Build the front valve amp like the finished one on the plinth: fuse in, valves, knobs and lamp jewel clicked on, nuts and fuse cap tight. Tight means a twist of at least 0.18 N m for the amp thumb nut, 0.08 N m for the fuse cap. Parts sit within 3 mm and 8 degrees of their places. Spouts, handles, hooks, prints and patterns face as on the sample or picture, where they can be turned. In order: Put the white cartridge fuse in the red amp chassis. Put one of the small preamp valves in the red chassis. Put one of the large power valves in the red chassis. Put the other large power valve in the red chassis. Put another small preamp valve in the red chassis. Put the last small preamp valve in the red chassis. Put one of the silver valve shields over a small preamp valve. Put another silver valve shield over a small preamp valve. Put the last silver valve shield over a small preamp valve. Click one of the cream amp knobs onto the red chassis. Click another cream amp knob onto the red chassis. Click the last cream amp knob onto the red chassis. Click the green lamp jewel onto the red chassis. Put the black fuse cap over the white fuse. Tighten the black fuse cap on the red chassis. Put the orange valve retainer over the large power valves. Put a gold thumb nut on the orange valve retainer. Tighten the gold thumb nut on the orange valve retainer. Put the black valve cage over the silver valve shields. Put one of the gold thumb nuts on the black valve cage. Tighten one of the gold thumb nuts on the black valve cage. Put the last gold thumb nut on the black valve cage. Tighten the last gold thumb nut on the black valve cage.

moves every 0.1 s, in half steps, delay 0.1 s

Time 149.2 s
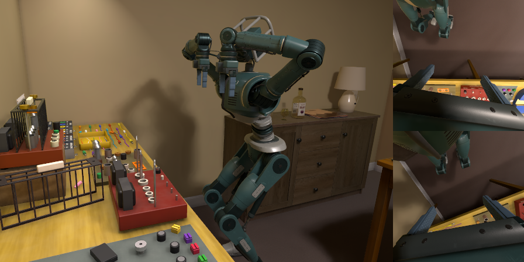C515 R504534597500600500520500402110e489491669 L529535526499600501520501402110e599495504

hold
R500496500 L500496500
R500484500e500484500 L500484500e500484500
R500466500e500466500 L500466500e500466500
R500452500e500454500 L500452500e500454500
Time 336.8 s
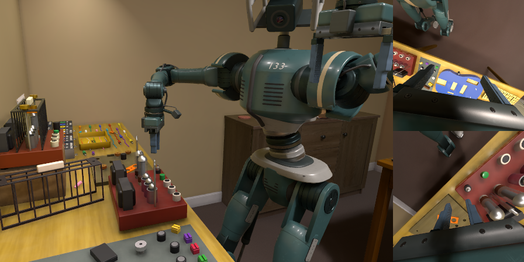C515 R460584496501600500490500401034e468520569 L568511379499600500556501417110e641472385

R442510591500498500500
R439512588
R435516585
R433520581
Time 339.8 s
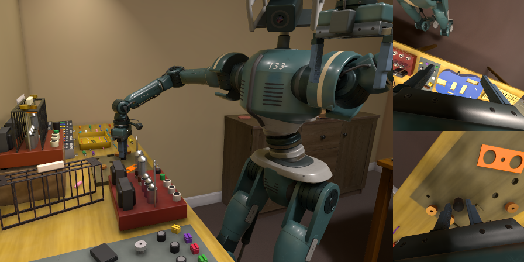C515 R420608541500600500490500401034e476522579 L568511379499600500556501417110e641472385

R500500500500500500466
hold
hold
hold
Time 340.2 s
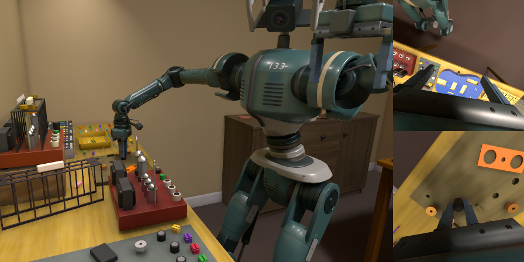C515 R420608541500600500490500401024e476522579 L568511379499600500556501417110e641472385

R502496499
R505482495
R511466487500498500500
R524454466500496500500
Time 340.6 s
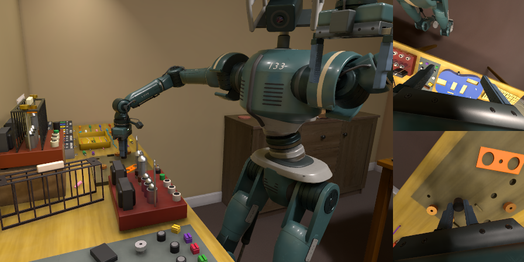C515 R421604540500600500490500400024e477521580 L568511379499600500556501417110e641472385

R541450447500494500500
R553452431502494499500
R558456426502494499500
R559462423500494500500
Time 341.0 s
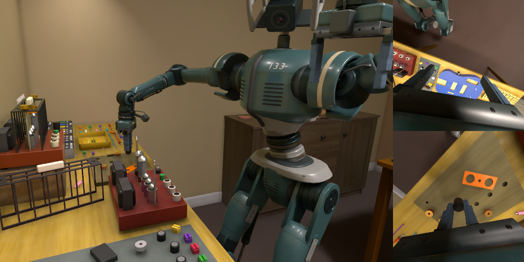C515 R431594527500600501495501400024e478520581 L568511379499600500556501417110e641472385

R561464421498492499500
R563470420499492498500
R562472418499492498500
R564474418500492500500
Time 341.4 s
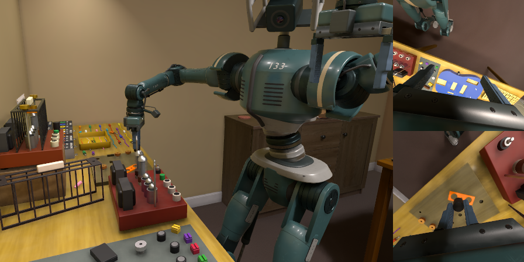C515 R444588510500600501500501400024e474521577 L568511379499600500556501417110e641472385

R564476418500492500500e461498459
R563482420500492500500e459498449
R561486423499494498500e459502443
R557496428499494498500e462512440
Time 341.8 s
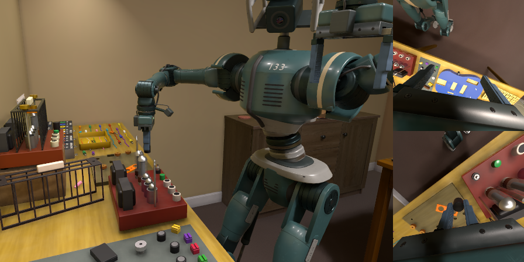C515 R458583493500600501505501400024e466521566 L568511379499600500556501417110e641473385

R549504438499494498500e468512445
R535514455
R521520471498498501500
R509518487
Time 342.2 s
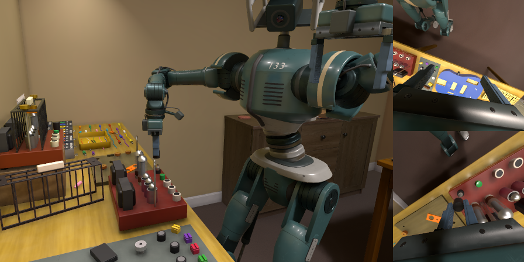C515 R465586483500600501508501400024e461524557 L568511379499600500556501417110e641472385

R503510497
R500504500
hold
hold
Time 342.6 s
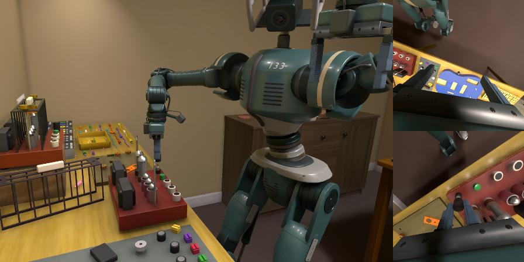C515 R466587483500600500509500400024e461524556 L568511379499600500556501417110e641472385

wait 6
R500510500
R500520500
R500526500
R500524500
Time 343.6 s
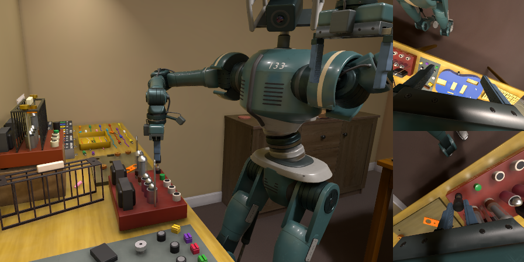C515 R466590483500600500509500400024e461526556 L568511379499600500556501417110e641472385

R500524500
R500522500
R500514500
hold
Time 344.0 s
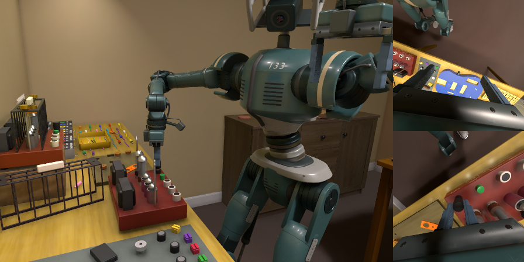C515 R466595483500600500509500400024e461527556 L568511379499600500556501417110e641472385

hold
R500502500500544500500
R500502500500590500500
R501502502500610500500
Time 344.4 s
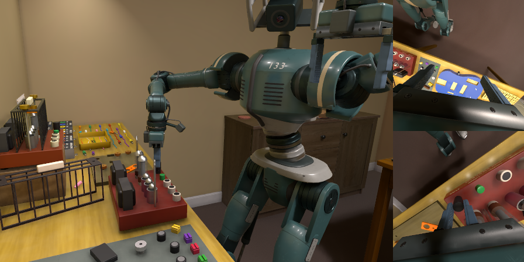C515 R466595483500600500488500401024e461528556 L568511379499600500556501417110e641472385

R501502502500612500500e501500502
R501502502500612500500
R500502500499612498500
R500502500499612498500
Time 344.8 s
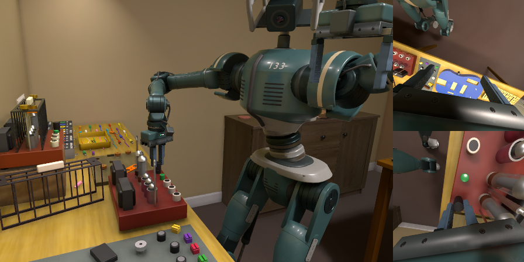C515 R466595483500600500421500439024e461529556 L568511379499600500556501417110e641472385

R500502500500612500500
R500500500500612500500
R500500500500614500500e501502502
R500500500500614500500
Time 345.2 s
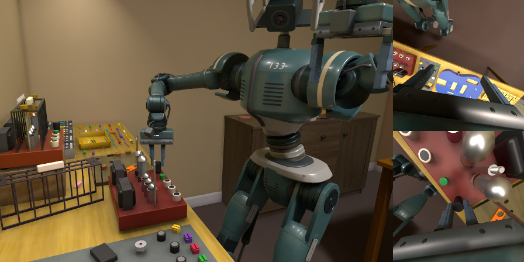C515 R466595483500600500401500515024e462530556 L568511379499600500556501417110e641472385

R500500500500612500500
R500500500500610500500
R500500500500610500500
R500500500500612500500
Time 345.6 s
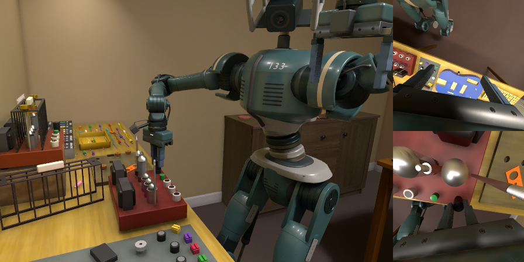C515 R466595483500600500442500582024e462532557 L568511379499600500556501417110e641472385

R500500500500612500500e500502500
R500500500500612500500
R500500500500612500500
R500500500500614500500
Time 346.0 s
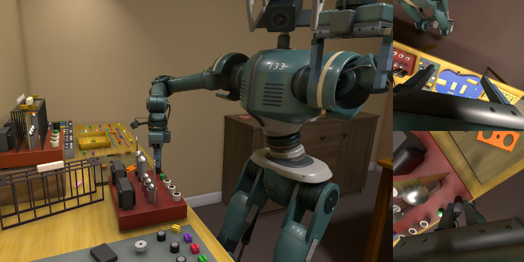C515 R466595483500600500519500598024e462533557 L568511379499600500556501417110e641473385

R500500500500612500500
R500500500500610500500e500500500
R500500500500604500500
R500500500500568500500
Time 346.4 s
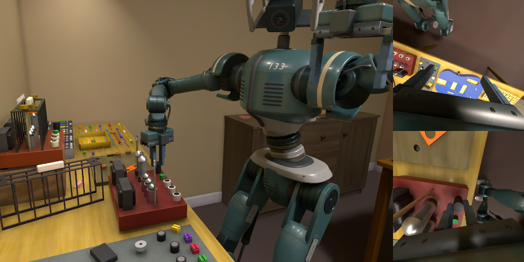C515 R466595483500600501584500555024e462534556 L568511379499600500556501417110e641472385

hold
R500500500500504500500
hold
R500500500500500500510
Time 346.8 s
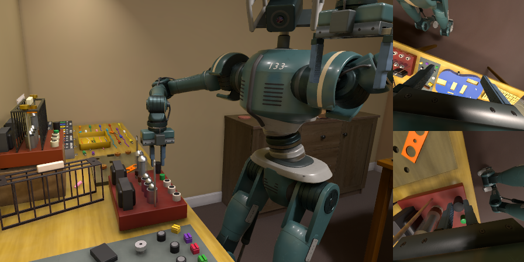C515 R466595483500600501593500536024e462534556 L568511379499600500556501417110e641472385

R500500500500500500509
hold
hold
R500500500500492500500
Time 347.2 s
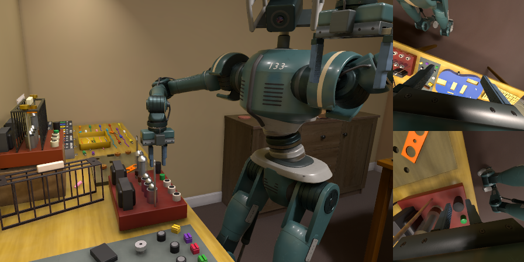C515 R466595483500600501593500536033e462534556 L568511379499600500556501417110e641473385

R500500500500456500500
R500500500500418500500
R500500500500398500500
R500500500500392500500
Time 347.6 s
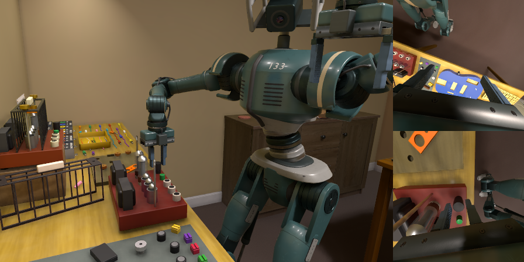C515 R466595483500600501572500569033e462534556 L568511379499600500556501417110e641473385

R500500500500390500500
R500500500500390500500
R500500500500390500500e498490499
R500500500500390500500
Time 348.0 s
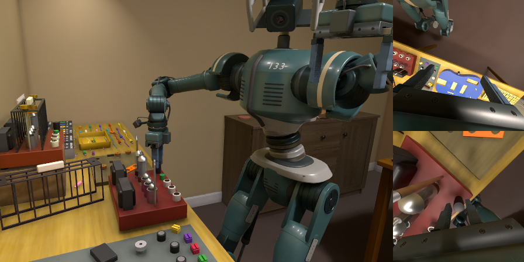C515 R466595483500600500502500600033e462533556 L568511379499600500556501417110e641472385

R500500500500392500500
R500500500499392498500
R500500500499390498500
R500500500498390501500e498488501
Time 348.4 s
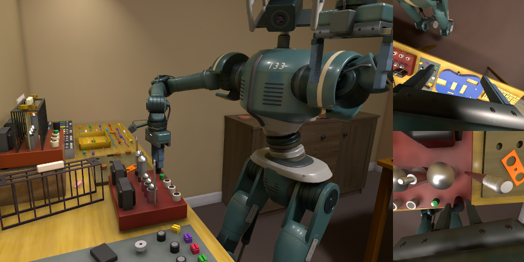C515 R466595483501600501431500572033e462532556 L568511379499600500556501417110e641472385

R500500500498392501500
R498498501500392500500
R500500500500390500500
R500500500500392500500
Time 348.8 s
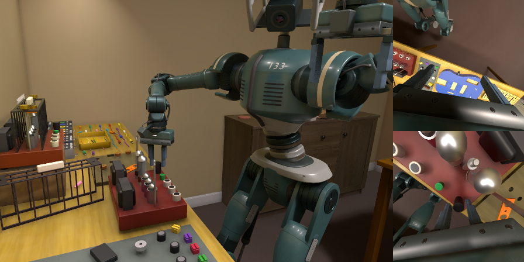C515 R466595483500600501400500502033e461530556 L568511379499600500556501417110e641472385

R500500500500392500500
R500500500500390500500e498492499
R500500500500390500500
R500500500500392500500
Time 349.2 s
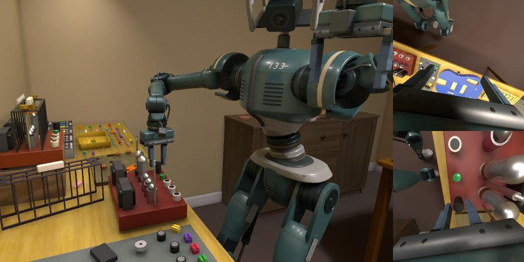C515 R466595483500600501428501430033e461529556 L568511379499600500556501417110e641472385

R501500502500392500500
R501500502500390500500
R500500500500390500500e498490499
R500500500500392500500
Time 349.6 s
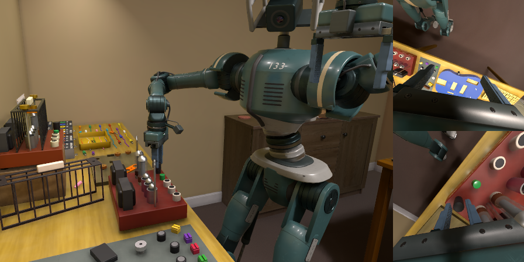C515 R466595483500600501498501400033e461528556 L568511379499600500556501417110e641472385

R500500500500392500500
R500500500500392500500
R500500500500392500500
R500500500500398500500
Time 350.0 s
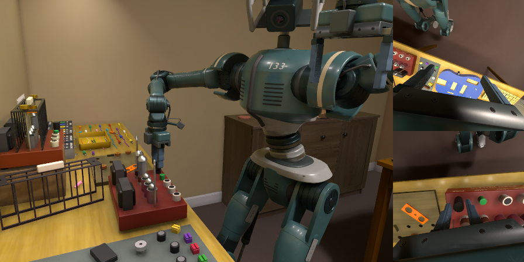C515 R466595483500600501569501428033e460527555 L568511379499600500556501417110e641472385

R500500500500434500500e498490501
R498500501500474500500
hold
R500500500500500500467
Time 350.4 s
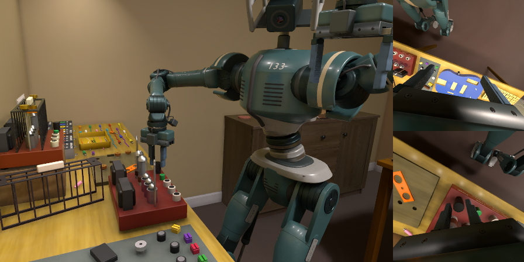C515 R466595483500600500592500460033e460525555 L568511379499600500556501417110e641473385

hold
hold
hold
R500500500500508500500
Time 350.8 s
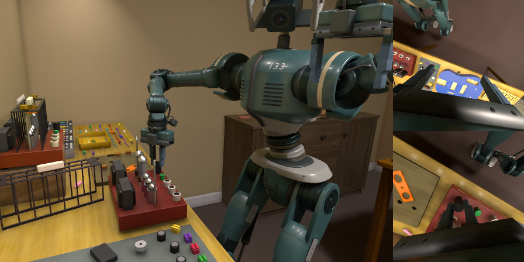C515 R466595483500600500592500460024e460525555 L568511379499600500556501417110e641473385

R500500500500544500500
R500500500500584500500
R500500500500604500500
R500500500500610500500
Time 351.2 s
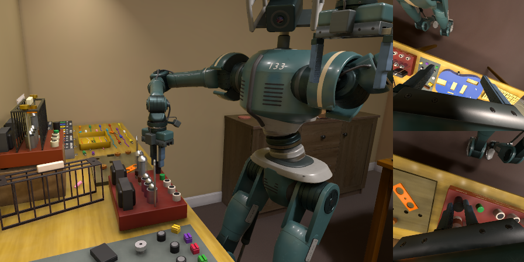C515 R466595483500600500569500428024e460527555 L568511379499600500556501417110e641473385

R500500500500610500500
R500500500500608500500e500500500
R500500500500610500500
R500500500500610500500
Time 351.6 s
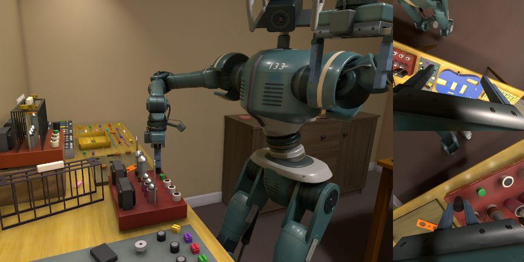C515 R466595483500600501497501400024e461527555 L568511379499600500556501417110e641472385

R500500500500610500500
R500500500500608500500
R500500500500610500500
R500500500500610500500e501500502
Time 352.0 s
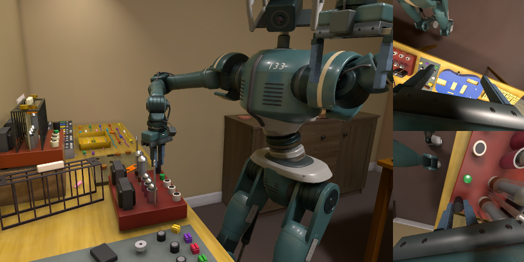C515 R466595483500600501427500431024e461529556 L568511379499600500556501417110e641472385

R500500500500610500500
R500500500500610500500
R500500500500610500500
R500500500500610500500
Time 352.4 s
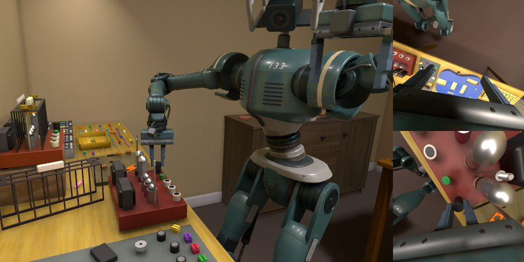C515 R466595483500600501400500504024e461530556 L568511379499600500556501417110e641472385

R500500500500610500500
R500500500500608500500e500500500
R500500500500610500500
R500500500500610500500
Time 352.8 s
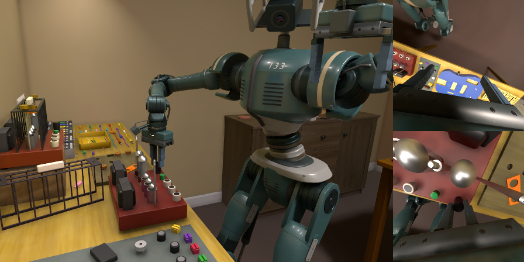C515 R466595483500600500432500573024e462531556 L568511379499600500556501417110e641472385

R500500500500610500500
R500500500500608500500
R500500500500608500500
R500500500500610500500e501502502
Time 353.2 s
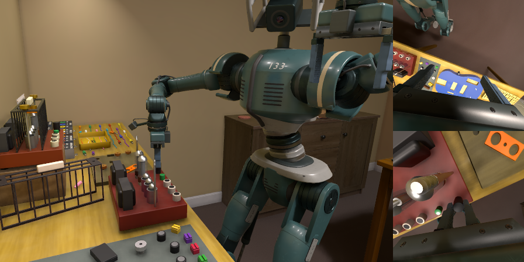C515 R466595483500600500504500600024e462533557 L568511379499600500556501417110e641472385

R500500500500610500500
R500500500500610500500
R500500500500610500500
R500500500500602500500
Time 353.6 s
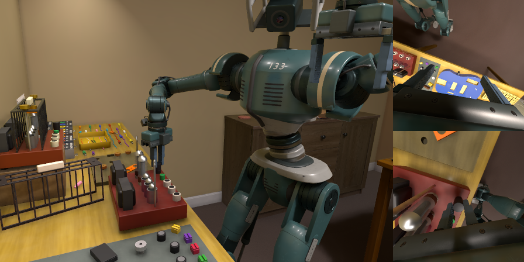C515 R466595483500600500574500567024e463534557 L568511379499600500556501417110e641473385

R500500500500564500500
R500500500500526500500
hold
hold
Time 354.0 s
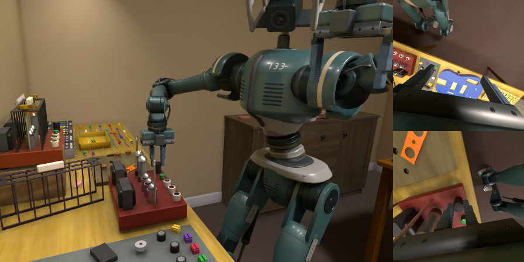C515 R466595483500600500594500534024e463535557 L568511379499600500556501417110e641472385

R500500500500498500510
R500500500500498500509
hold
hold
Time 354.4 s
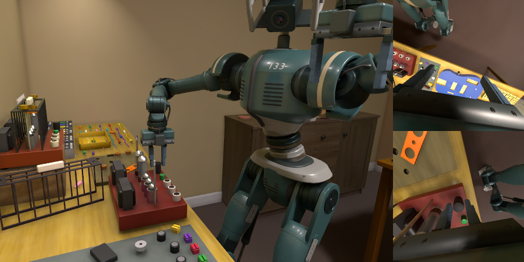C515 R466595483500600500594500534033e463535557 L568511379499600500556501417110e641472385

R500500500500494500500
R500500500500458500500
R500500500500416500500e497490497
R500500500500396500500
